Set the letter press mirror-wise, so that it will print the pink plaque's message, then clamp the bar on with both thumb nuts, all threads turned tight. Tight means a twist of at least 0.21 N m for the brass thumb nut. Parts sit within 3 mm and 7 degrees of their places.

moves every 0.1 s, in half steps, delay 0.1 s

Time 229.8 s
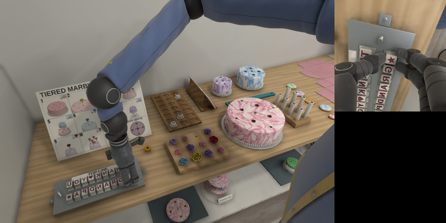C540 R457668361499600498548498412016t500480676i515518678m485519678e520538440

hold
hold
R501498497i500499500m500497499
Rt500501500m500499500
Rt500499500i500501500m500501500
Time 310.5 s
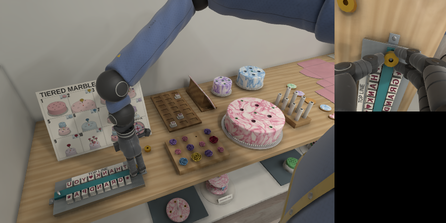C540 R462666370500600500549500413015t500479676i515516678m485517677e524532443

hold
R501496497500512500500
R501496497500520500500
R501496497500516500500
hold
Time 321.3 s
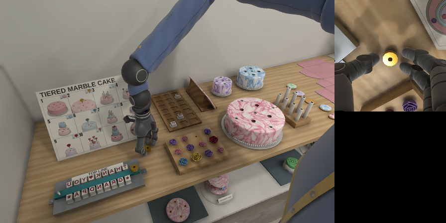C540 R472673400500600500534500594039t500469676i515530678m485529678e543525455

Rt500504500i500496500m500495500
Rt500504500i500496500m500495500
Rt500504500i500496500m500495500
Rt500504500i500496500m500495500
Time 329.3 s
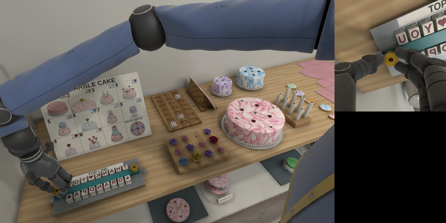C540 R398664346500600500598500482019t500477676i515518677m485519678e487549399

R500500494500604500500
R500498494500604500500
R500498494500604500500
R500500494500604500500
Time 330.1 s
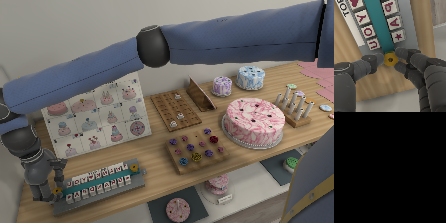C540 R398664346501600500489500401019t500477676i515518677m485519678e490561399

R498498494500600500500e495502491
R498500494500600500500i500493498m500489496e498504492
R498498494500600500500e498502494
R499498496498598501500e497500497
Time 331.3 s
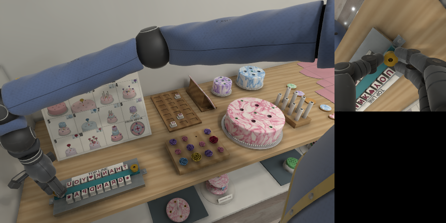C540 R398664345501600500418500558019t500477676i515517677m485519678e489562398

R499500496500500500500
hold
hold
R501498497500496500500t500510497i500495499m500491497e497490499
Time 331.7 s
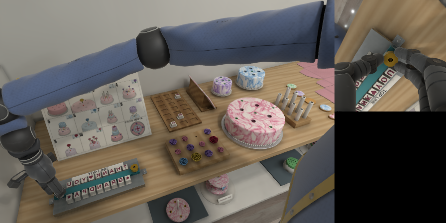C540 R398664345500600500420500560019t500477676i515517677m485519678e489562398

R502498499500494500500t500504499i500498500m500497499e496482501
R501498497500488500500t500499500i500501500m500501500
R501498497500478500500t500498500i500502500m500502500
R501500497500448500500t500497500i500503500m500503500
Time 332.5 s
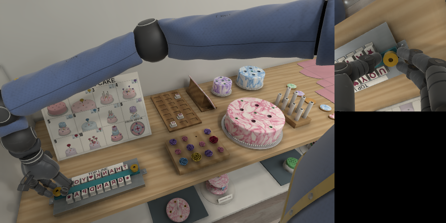C540 R398665345500600500400500508029t500472676i515522678m485524678e488556399

R499496498500396500500i500504500
R502498499500396500500e489466493
R502498499500398500500
R500496500500398500500
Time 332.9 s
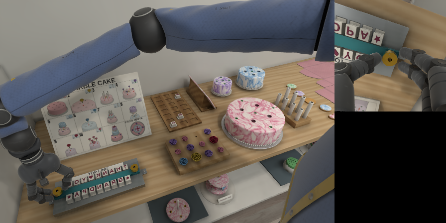C540 R398665345500600500423500436032t500472676i515527678m485526678e487548399

R499498498500396500500e490464489
R499498496500396500500
R501498496500396500500
R501496496500394500500
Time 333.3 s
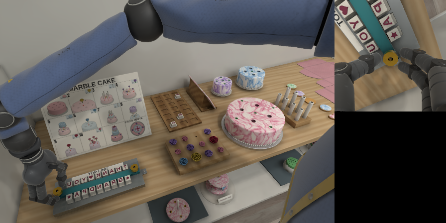C540 R398665346500600500487500401033t500472676i515527678m485527678e485540398

R501496497500392500500e487454479
R501498497500390500500
R499496498500392500500
R501498497500392500500
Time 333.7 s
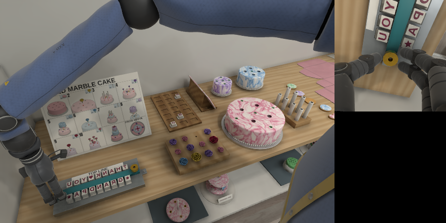C540 R398665345500600500562500421033t500472676i515527678m485527678e483530394

R501498497500394500500e487454473
R501498497500390500500
R501496496500386500500
R503498497500388500500
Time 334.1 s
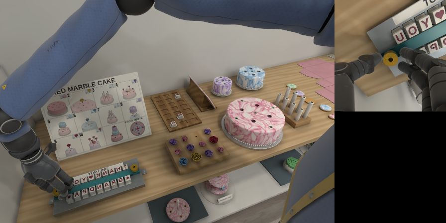C540 R397665345500600500599500489033t500472676i515527678m485527678e480519389

R501496497500388500500
R504498499500384500500e487458454
R503496497498382501500
R502496499498384501500
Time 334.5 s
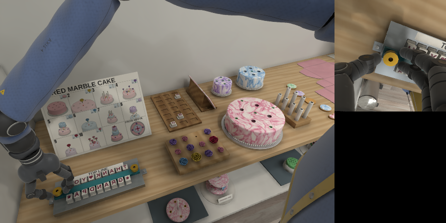C540 R398665345500600500574499567033t500472676i515527678m485527678e478509380

R502496499500386500500
R504498499500390500500
R501496497500396500500e494492475
R501498497500410500500e500506500
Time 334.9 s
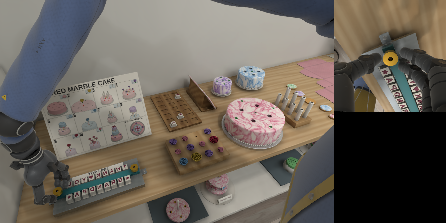C540 R398665345500600500499500600033t500472676i515527678m485527678e476500370

R502498499498446501500
R503498501500480500500
hold
hold
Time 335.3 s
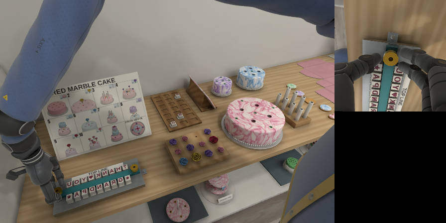C540 R398665345500600500457500591033t500472676i515527678m485527678e476500369

R499496496500502500500t500504500i500495500m500495500e499518511
R498498494e501522516
R499500496500504500500t500504500m500495500e501524516
R499498498500504500500t500504500i500495500m500495500e501522515
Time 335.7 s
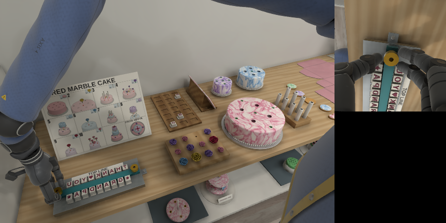C540 R398665345500600500458500591027t500475676i515524678m485523678e476501371

R501498497500504500500t500504500m500495500e501520515
R501498497500506500500t500499500i500495500m500495500e501522516
R501498497500514500500t500499500i500499500m500499500e505530528
R501498497500528500500t500505498i500497499m500495498e506546538
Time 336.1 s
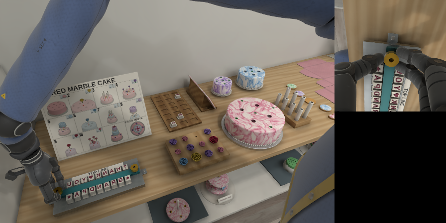C540 R398665345500600500461500592021t500477677i515520678m485520679e477504375

R501500497500560500500t500512496i500494498m500492497e509560548
R501498497500592500500t500514495i500491496m500488495
R501498497500608500500t500512496i500493497m500490496
R499498496502612499500t500512496i500492497m500489496
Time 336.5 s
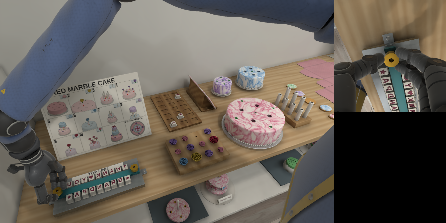C540 R397665345500600500502500600018t500478676i515518678m485519678e479513384

R501496496502612499500t500512495m500489496
R501498496500610500500i500492497m500488496
R501498496500610500500t500512496
R501496496500610500500
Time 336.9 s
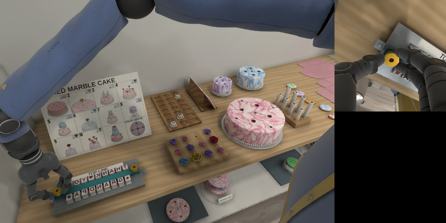C540 R397665345500600500575500566018t500479676i515518677m485519678e481524392

R501496496502606499500e504542505
R500496494502596499500e502532499
R500498494501590502500
R500496494501590502500
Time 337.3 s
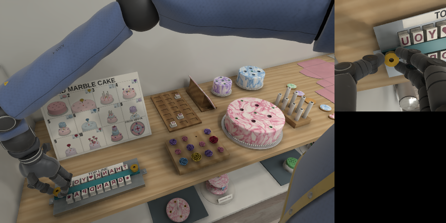C540 R397665346501600500600499496017t500479676i515518677m485519678e483533395

R500496494500596500500e502540499
R499498492500602500500
R498496492500604500500
R498496492500604500500
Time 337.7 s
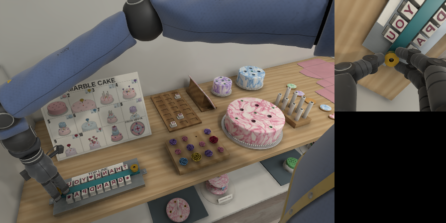C540 R398665346500600500573500432017t500479676i515518677m485519678e485541398

R498496492501604502500
R498496492501606502500e503534497
R498496492499602503500
R496496493498600501500
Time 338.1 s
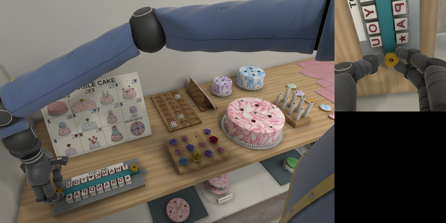C540 R398665346500600500505500400017t500478676i515518677m485518678e487549399

R496496493500600500500
R496496493500602500500
R496496493501602502500
R496496493501600502500e502522493
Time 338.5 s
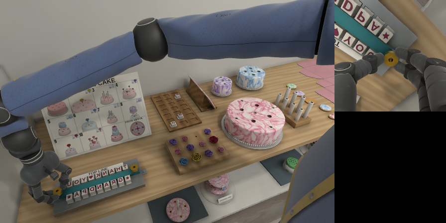C540 R398665346501600500436501423017t500478677i515517677m485518678e488557399

R496496495501600502500
R496496495501600502500
R496496495501596502500e500510494
R496496495501594502500e496498495
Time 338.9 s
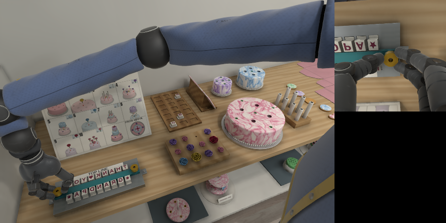C540 R398665345501600500401501485017t500478677i515517677m485518678e490562398

R496496495501562502500
hold
Ri500494498m500491496
hold
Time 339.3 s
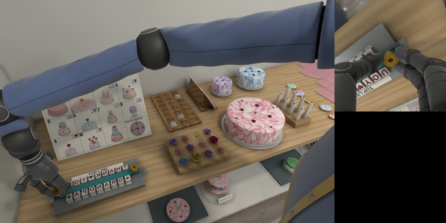C540 R398665345501600500405500531017t500478677i515517677m485518678e490562398

Rt500511496i500495499m500493497
Rt500504498i500498499m500497499e494488496
R496494495501494502500t500499500i500501500m500501500
R497494497500488500500t500498500i500502500m500502500
R499496496500478500500t500498500i500504500m500503500e494488496
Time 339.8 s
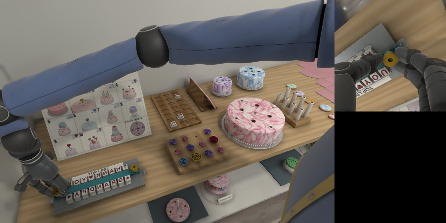C540 R398665345500600500404500528020t500475677i515518677m485519678e489561399

R499496496500450500500t500497500i500505500m500504500
R499496498500420500500t500495499i500506500m500507500
R501498497500404500500i500505501
R501498497500398500500t500499500i500504501e493468498
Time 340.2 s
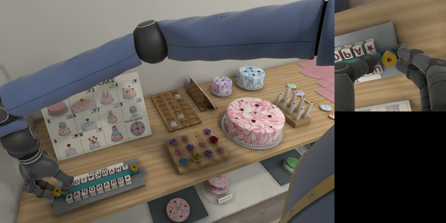C540 R398665345501600500401501486031t500471676i515523677m485524678e488557399

R501498497500398500500t500501500
R499496498500400500500
R499496498500400500500t500501500i500501500
R499498498500398500500e491466492
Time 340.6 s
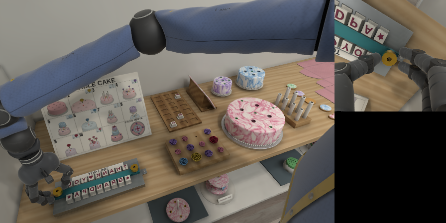C540 R397665345500600500437500422033t500471676i515526678m485527678e487550399

R501498497500394500500
R501496497500396500500
R501496497500396500500e487464487
R501498497500396500500
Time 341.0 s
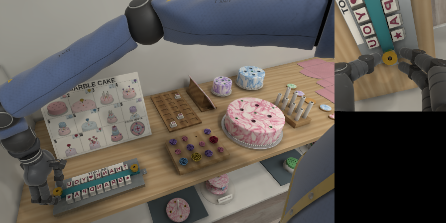C540 R397665345500600500508500400033t500471676i515527678m485527678e485543398

R499498498500394500500
R501498497500394500500e485458480
R501496496500392500500
R501496496500392500500
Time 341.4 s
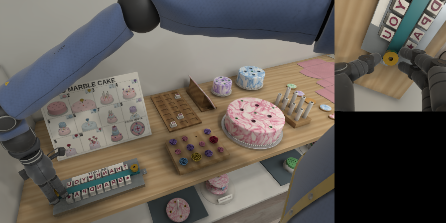C540 R397665345500600500576500435033t500471676i515527678m485527678e483533395

R501496497500390500500
R501496497500390500500e487452473
R501498497500388500500
R503498497500386500500
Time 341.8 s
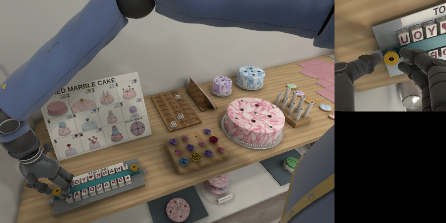C540 R397665345500600500599500510033t500471676i515527678m485527678e481523391

R501498497500388500500
R501496497500386500500
R503496497500384500500e487456454
R503496497498384501500
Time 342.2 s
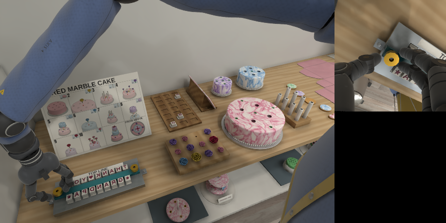C540 R397665345500600500559499581033t500471676i515527678m485527678e478512383

R502496499500388500500
R502498499500394500500
R502496499500400500500
R502496499498428501500e494490477
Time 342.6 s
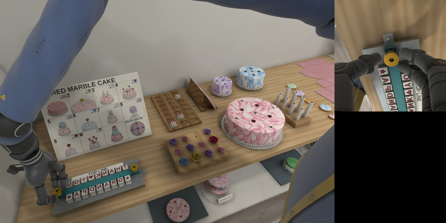C540 R397665345500600500482500598033t500471676i515527678m485527678e476503373

R501496497498466501500
R503498501
hold
Ri500499500m500499500
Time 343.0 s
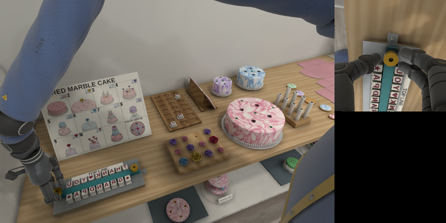C540 R398665345500600500459500591033t500471676i515527678m485527678e476500370

Rt500504500i500495500m500495500
R502498499502502499500e498518507
Rt500504500i500495500m500495500e501522516
R500498500500504500500t500504500i500495500m500495500
